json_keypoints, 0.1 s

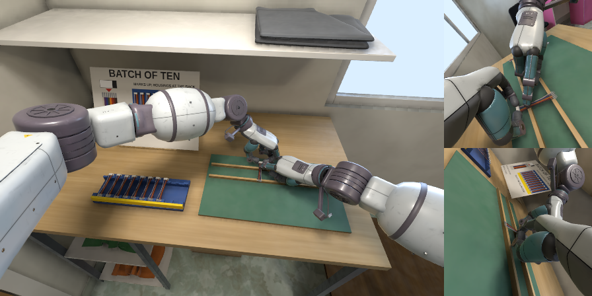R 659 -217 20, 45 -5 -89, 59 77 25, 0, tips 44 96 117, 40 136 149, 8 49 80. L 724 -149 19, -4 -4 -100, 8 100 -4, 4, tips 24 -39 134, 27 -71 136, 9 -56 79. Base. Head 0 46. Camera 200 0 631, 70 0 -71, 0 -100 0
{"right": {"points": [605.1, -210.7, 126.7, 653.1, -224.4, 17.1, 664.9, -209.0, 22.2], "thumb": [44.5, 95.8, 117.1], "index": [40.3, 135.9, 149.3], "middle": [7.7, 49.4, 80.4]}, "left": {"points": [729.8, -144.2, 138.7, 725.3, -137.1, 18.4, 723.5, -160.7, 19.4], "thumb": [23.9, -39.4, 133.5], "index": [26.9, -71.4, 135.7], "middle": [8.9, -55.6, 78.8]}, "base": [0.0, 0.0, 0.000], "head": [-0.001, 0.798]}

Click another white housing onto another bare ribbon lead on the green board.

{"right": {"points": [608.8, -205.3, 112.4, 652.3, -226.6, 2.2, 664.2, -210.9, 5.7], "thumb": [44.5, 96.3, 117.6], "index": [45.8, 119.8, 153.8], "middle": [7.7, 49.4, 80.3]}, "left": {"points": [731.7, -144.4, 136.8, 727.0, -136.9, 16.5, 725.2, -161.1, 17.6], "thumb": [23.9, -38.4, 133.5], "index": [26.9, -72.4, 135.7], "middle": [8.9, -55.6, 78.7]}, "base": [0.1, 0.0, 0.000]}
